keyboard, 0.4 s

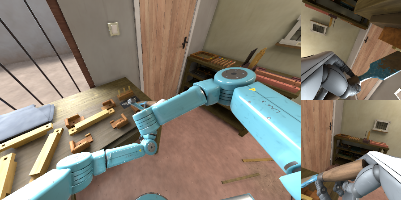R 28 391 355, -19 82 54, 82 -17 55, 14, tips 15 33 123, 22 63 125, 4 62 124. L -9 416 407, -44 -46 77, -86 0 -50, 11, tips 16 -28 124, 16 -63 125, 6 -45 63. Base. Head -9 43. Camera 576, 0 68 73, 100 0 0

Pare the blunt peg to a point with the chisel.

R> z29 thumb 0 -6 1 index 0 6 1 middle 0 8 0 L> x11
